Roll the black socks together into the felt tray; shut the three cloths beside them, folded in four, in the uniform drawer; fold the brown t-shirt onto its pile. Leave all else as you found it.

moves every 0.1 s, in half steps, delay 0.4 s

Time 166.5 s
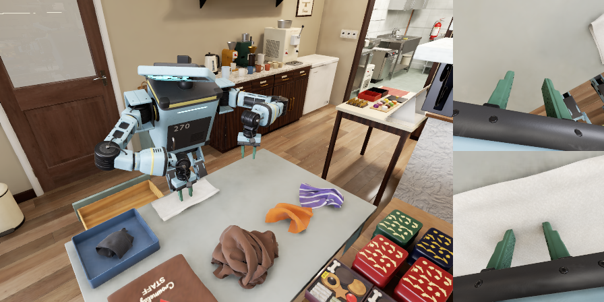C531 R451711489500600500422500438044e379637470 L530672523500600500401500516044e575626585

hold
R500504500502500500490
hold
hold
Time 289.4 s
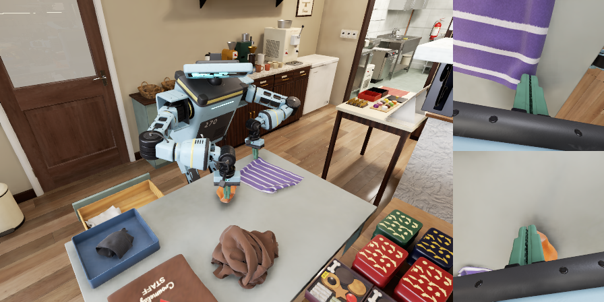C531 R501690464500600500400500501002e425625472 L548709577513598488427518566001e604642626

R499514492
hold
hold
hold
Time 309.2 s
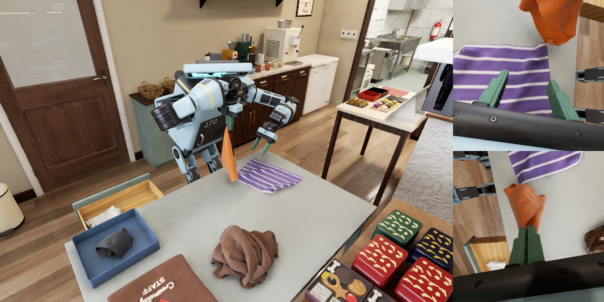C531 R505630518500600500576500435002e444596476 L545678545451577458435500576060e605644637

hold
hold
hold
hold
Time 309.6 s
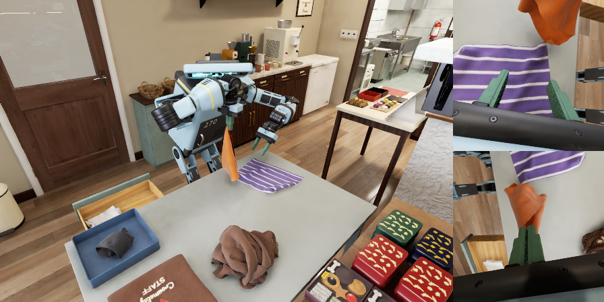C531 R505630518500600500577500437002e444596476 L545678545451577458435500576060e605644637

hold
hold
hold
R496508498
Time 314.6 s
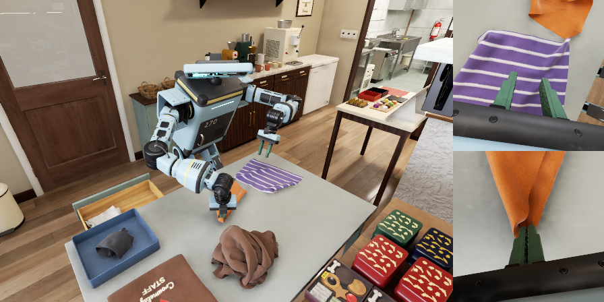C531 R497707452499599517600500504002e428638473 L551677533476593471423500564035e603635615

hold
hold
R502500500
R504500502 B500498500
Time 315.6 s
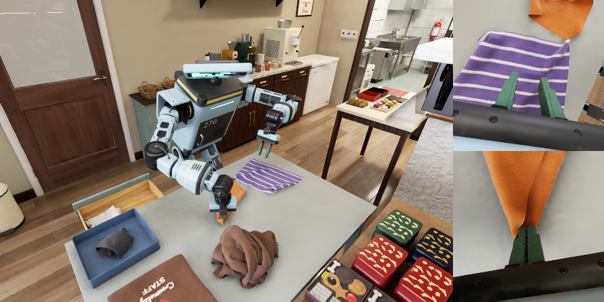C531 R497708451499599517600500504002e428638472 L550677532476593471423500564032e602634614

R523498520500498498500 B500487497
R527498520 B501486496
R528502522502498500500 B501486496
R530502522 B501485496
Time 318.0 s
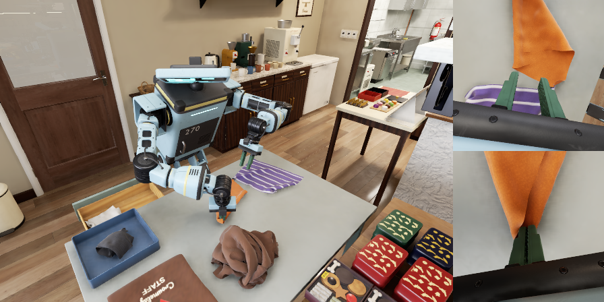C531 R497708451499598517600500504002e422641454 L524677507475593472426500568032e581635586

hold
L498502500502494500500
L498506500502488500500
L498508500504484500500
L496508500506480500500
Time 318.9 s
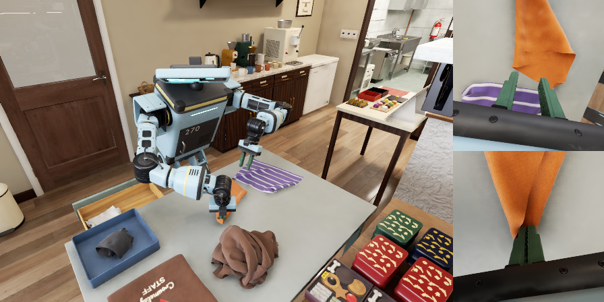C531 R497708451499598518600500504002e422641454 L524678507476593472421499562032e581635585

L496512500506470500500
L494514500508470501500
L494514498508468501500
L494514498508466501500
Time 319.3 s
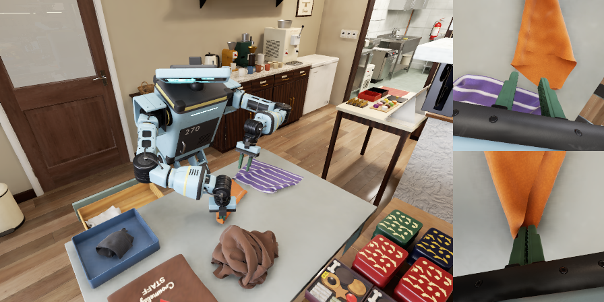C531 R497708451499598518600500504002e422641454 L523680506481594473410495544032e579636583

L494514500508466501500e491500483
L492514499508466501497e491500483
L494514500510464501500e489504483
L492516499510464503500e489508483
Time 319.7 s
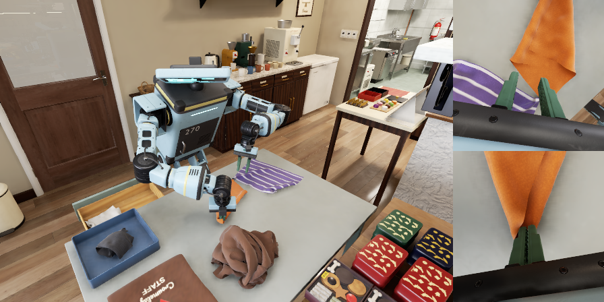C531 R497708451499598518600500504002e422641454 L522683506487596474402492521032e577637579

L492516499508464503500
L492516501508464501500
L492514499510464501500
L492514499510464501500
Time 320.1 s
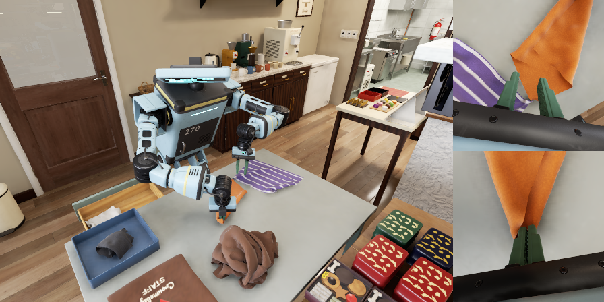C531 R497708451499598518600500504002e422641455 L520686506492597477400491497029e576638576

L494514500508464501500
L492514501508466501500
L492514501508468503500
L492514499508468503500
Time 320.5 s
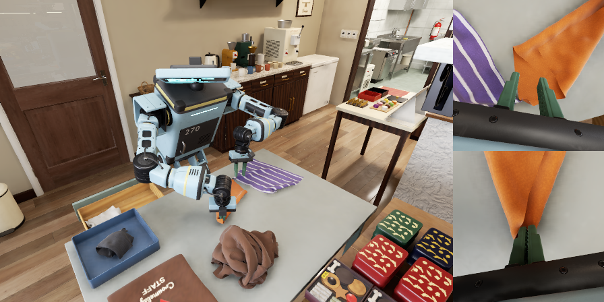C531 R497708451499598518600500504002e422641454 L518690506496598482405491469029e573640572

L494512500508468501500e489504487
L494512500508470501500e489502487
L492512499506472500500
L494512502506474500500
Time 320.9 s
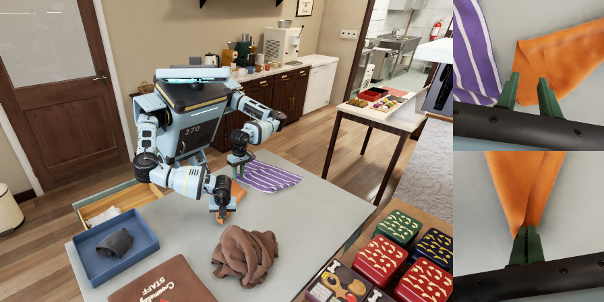C531 R497708451499598518600500504002e422641454 L517693506499599488417492444029e570643569

L494510502506476500500
L494508500506478500497
L496508500504480500500
L496508500504482502500
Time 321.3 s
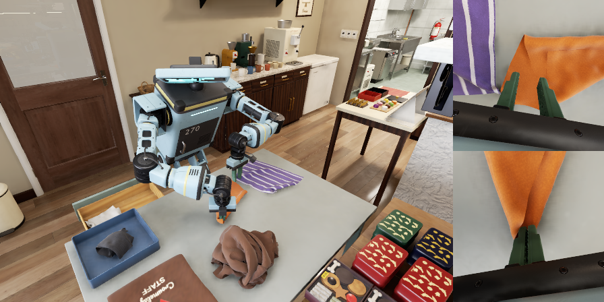C531 R497708451499598518600500504002e422641454 L515696506501600494435496424029e567645566

L496506500504486502500
L496504500502488500500
hold
hold
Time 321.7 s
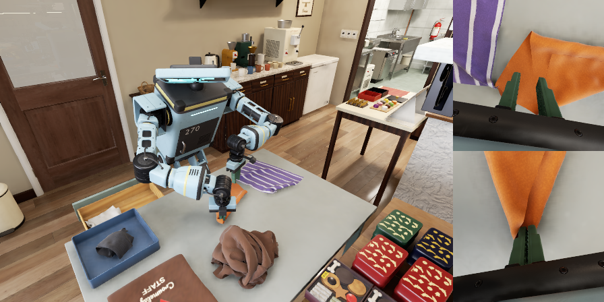C531 R497708451499598518600500504002e422641454 L514697506501600498447499415026e565646565

hold
L498508498500496500500
L498516494498492502500
L497522490498488502500
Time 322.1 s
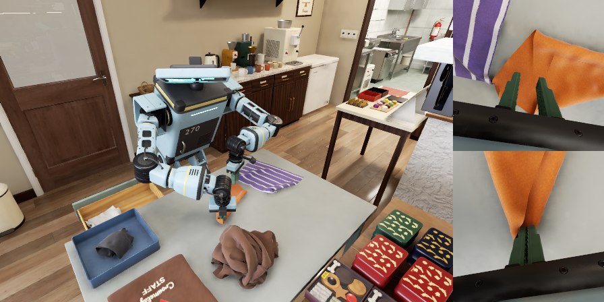C531 R497708451499598518600500504002e422641454 L513698506500600500454500411026e564647564

L497524490496486502497
L495526490496486502500
L497528490496486502500
L497526492496488502500
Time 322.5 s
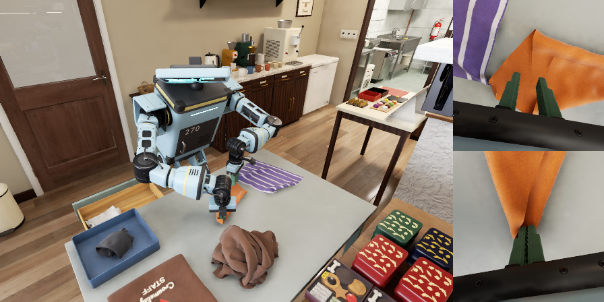C531 R497708451499598518600500504002e422641454 L513701505499600499458499409026e564648564

L496522494498492500500e496506500
L498516496
L500514498
L500512500
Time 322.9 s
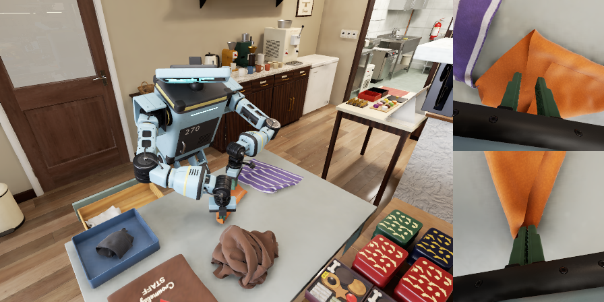C531 R497708451499598518600500504002e422641454 L512707503498600496469495405023e562653565

L500508500
L500506500
hold
hold
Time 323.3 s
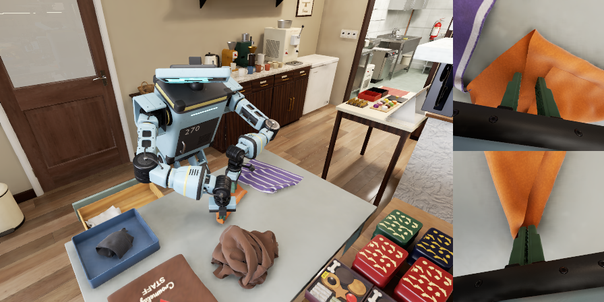C531 R497708451499598518600500504002e422641455 L512711502499600495470495405023e561654564

L500500502500500500497
L500500504500500500493
hold
L502500502500500502496
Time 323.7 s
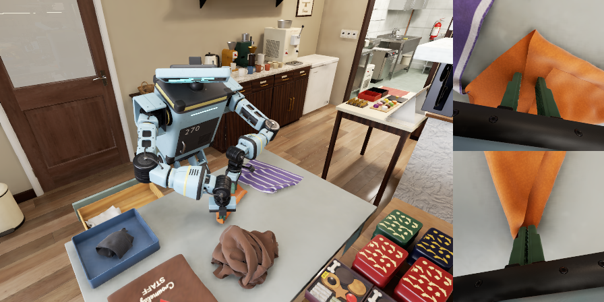C531 R497708451499598518600500504002e422641455 L512711502499600495470495405023e561654565

L502500504
L502500504500500500497
hold
L500502502500500500497
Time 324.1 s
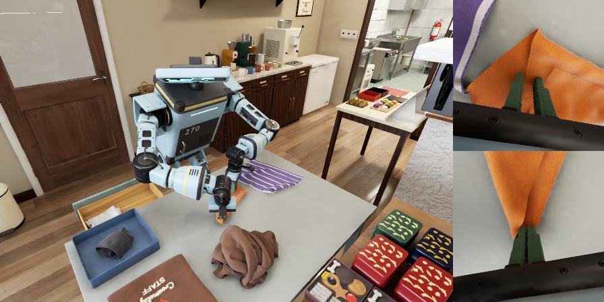C531 R497708451499598518600500504002e422641455 L512711503499600495470495405012e561654565

L502502504
L502500504
hold
L500502502
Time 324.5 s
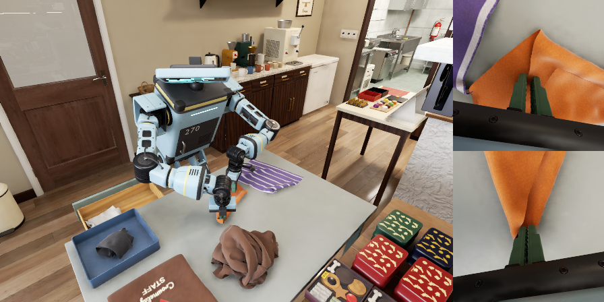C531 R497708451499598518600500504002e422641455 L512711503498600495470495405002e562654565

hold
L500500502
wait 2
L504494500
L506484500502502498500
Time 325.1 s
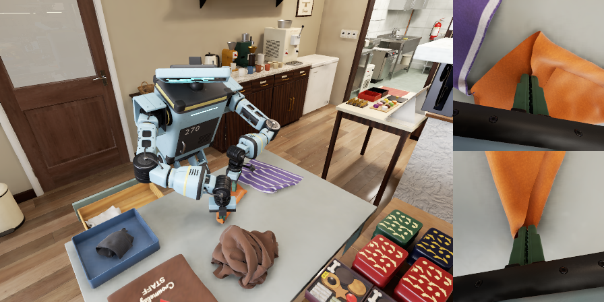C531 R497708451499598518600500504002e422641455 L512711504498600495470495405002e562655566

L508476499
L510474499504502498500
L512472501504502498500
L510472501504502498500
L508478501504502498500
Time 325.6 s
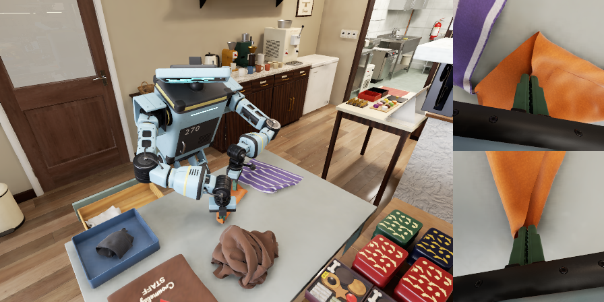C531 R497708451499598518600500504002e422641455 L514708504499600496469496405002e563653566

L504484498504502500500
L504490498
L502496500
hold
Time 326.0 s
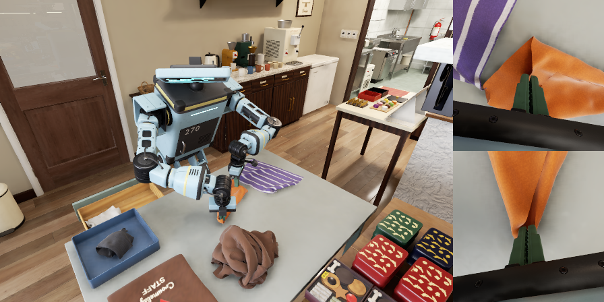C531 R497708451499598518600500504002e422641455 L516703504500600499468499405002e564650565

hold
hold
R496488506498502500500 L500492504500504500500
R491474511498506500500 L501480508500508500500
R487460515496508500500 L503470510500510500500e512478503
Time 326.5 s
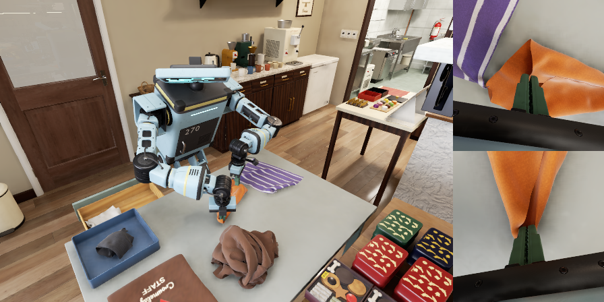C531 R497708451499598518600500504002e422641455 L516701504500600500467500406002e564649565

R485456517494510502500 L503466510500512500500
R485450519494510502500 L503460512500514500500
R482446521496510502500 L503456514500514500500
R480444525496512500500 L503454514500514500500
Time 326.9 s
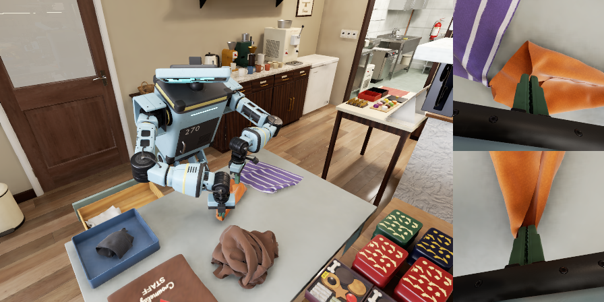C531 R496704453500599516600500501002e420640454 L516698505500600500463500407002e564648565

R480442525494512500500 L501454514500514500500
R478442524494512502500 L501454514500514500500
R478444524494512502500e482468497 L501454514500514500500
R478446528496512502500e482468497 L499452514500512500500e508468501
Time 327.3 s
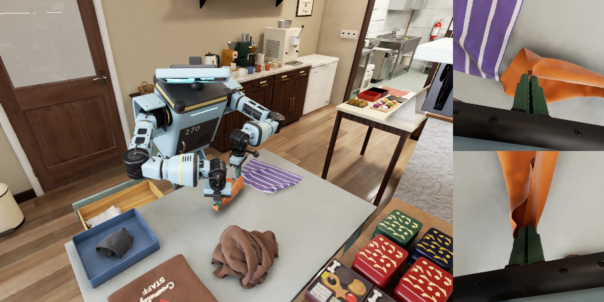C531 R492693457501599512600500493002e415635452 L517689508500600500454500411002e567643566

R476444532498514502500 L497450516502512500500e510452501
R473440534498516502500 L495448518502512500500e508444501
R469438538498516502500 L495444518500512500500e506448502
R467438542498516502500 L493442519500514500500e506440504
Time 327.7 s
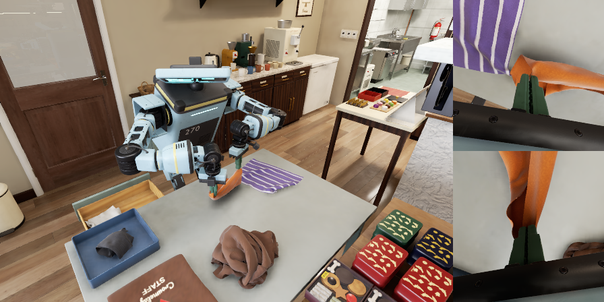C531 R486679464502600506598500482002e409627451 L517677512500600499444499417002e570636567

R467438542498516504500 L492442521500514500500e504440504
R469438540498516504500 L493442519500512500500e502454504
R471440538498514502500 L493444519502510500500e502456506
R471446536498512502500 L493450517502510500500e499446508
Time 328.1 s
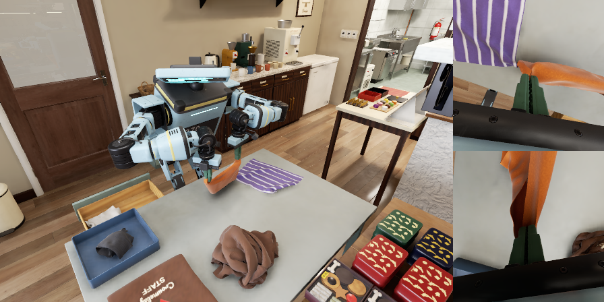C531 R480665472502600504595499470002e404620452 L516665516500600500436500423002e571623567

R474454532498512502500 L493456516500508500500e497452508
R480462527498510502500 L493464512500506500500
R487472519500508502500 L495474510500506500500
R493486512 L500486504
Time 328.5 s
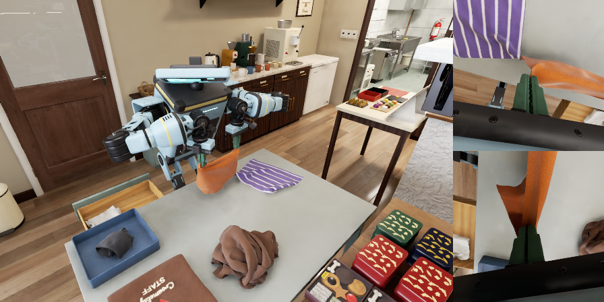C531 R473652481501600501592500460002e402614452 L514653520500600500429500429002e572612569

hold
R500500500500500500500 L500500500
hold
hold
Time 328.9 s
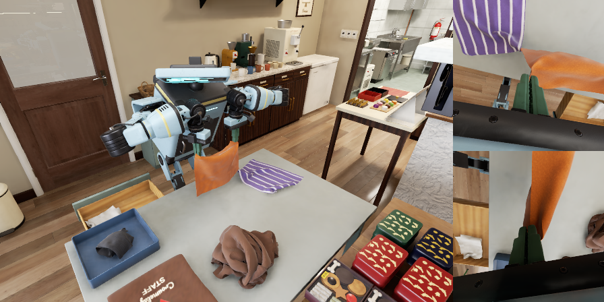C531 R470646485500600500589500454002e402610453 L513647522500600500427500432002e571608570

hold
hold
hold
hold
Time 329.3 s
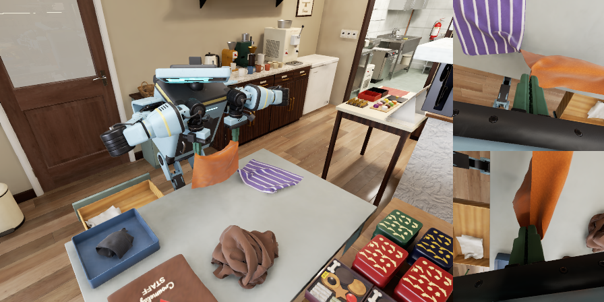C531 R470646485500600500589500454002e402610453 L513647522500600500427500432002e571608570

hold
hold
hold
hold
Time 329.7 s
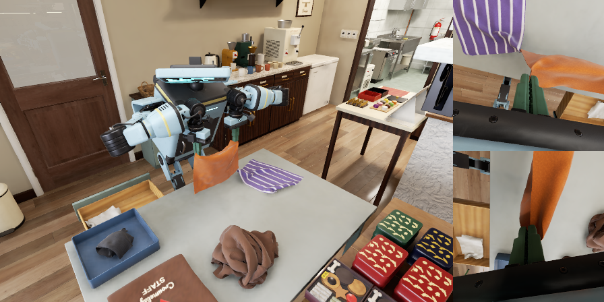C531 R470646485500600500589500454002e402610453 L513647522500600500427500432002e571608570

hold
hold
hold
hold
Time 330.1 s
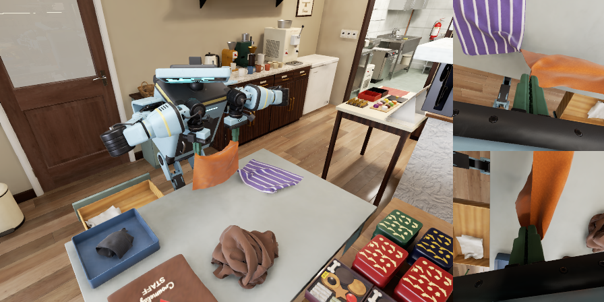C531 R470646485500600500589500454002e402610453 L513647522500600500427500432002e571608570

hold
hold
hold
R500512496500504500500 L502512496500502500500
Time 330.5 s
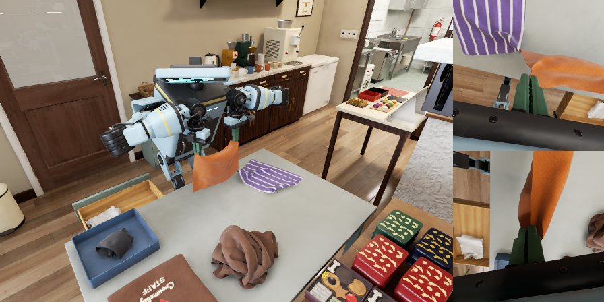C531 R470646485500600500589500454002e402610453 L513647522500600500427500432002e571608570

R503524490500508500500 L505526492
R505536486500512500500 L507538488500504500500
R505542486500514500500 L507544486500504500500
R507544484500514500500 L509548487500504500500
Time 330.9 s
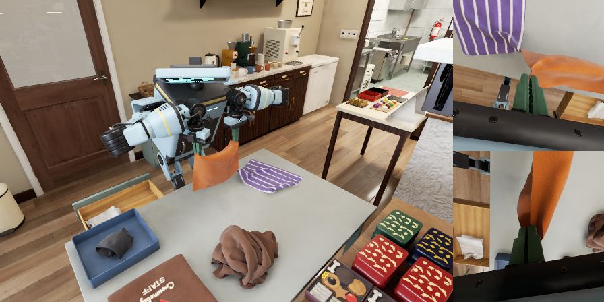C531 R470646485500600500589500454002e402610453 L513647522500600500427500432002e571608570

R509544483500514500500 L511546485
R516544477500512500500 L516546479
R520544471498510500500 L518546473
R527546466498510500500 L524546468
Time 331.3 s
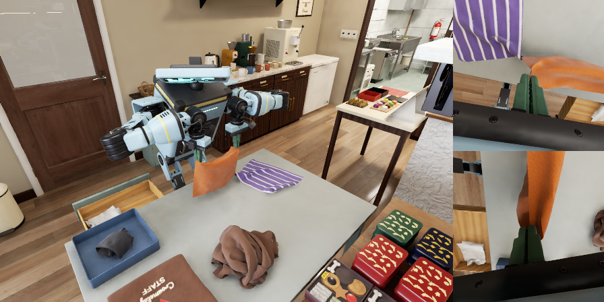C531 R471656482500600500583500445002e401615452 L515657519500600500424500435002e572614569

R531546460500510500500 L527546464
R531546460500508500500e516514499 L527546464
R529546464500508498500 L527544466
R529544466500508498500 L524544470
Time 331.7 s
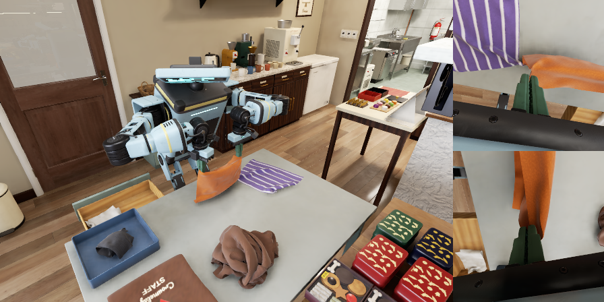C531 R475665476500600500578500438002e403620452 L519668514500600500424500435002e572620568

R526546468500506500500 L524544472
R526546470498504500500 L524542474
R524544474498504500500 L522542476
R520536477 L518536479e496514496
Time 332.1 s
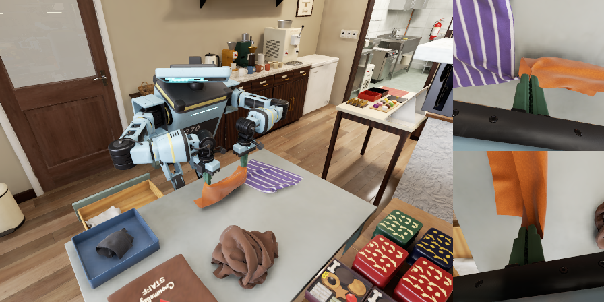C531 R481674468500600501575500434002e405623452 L524676507500600500424500435002e571624568

R515528483500504498500 L513526483e496504494
R509514491 L507512492e498502498
R502504496
hold
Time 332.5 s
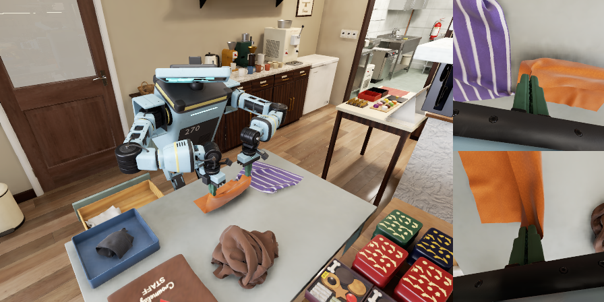C531 R487685461500600500572500431002e411629452 L530687501500600500424500435002e570630566

hold
hold
hold
R485502515 L491504513
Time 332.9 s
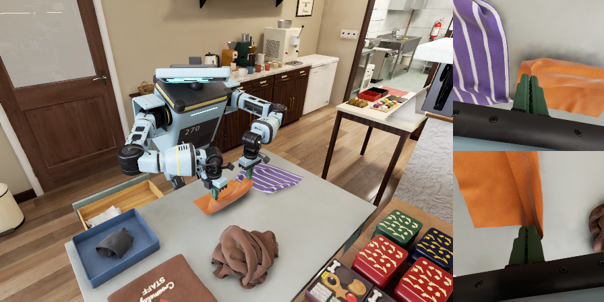C531 R488687460500600500572500430002e411630452 L530688500500600500424500435002e570630566

R470504530500502502500 L482508529
R461506541e472498500 L475512538
R458510547500502500500e468498500 L473516542
R458522547500504500500 L473526544
R459532545500506500500 L471534542
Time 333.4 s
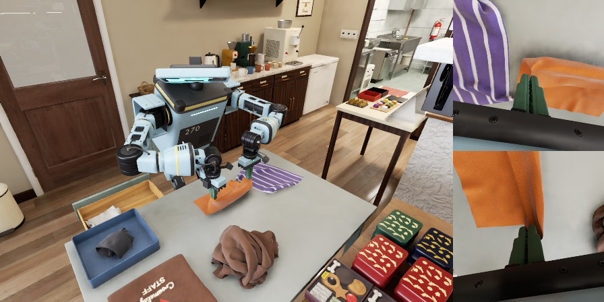C531 R485688463500600500571500430002e409630452 L528689503500600500424500435002e571631567

R463540541 L473536536
R465544539500504500500 L474536532e500516506
R472540532502504502500 L478534524
R478534524502504500500 L483528519
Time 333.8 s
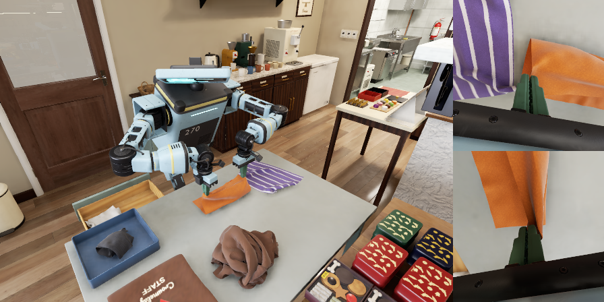C531 R476692473500600500569500428002e402632452 L522695512500600500424500435002e572635570

R483530519 L487524515
R487522515500502500500 L491518509
L496510506
hold
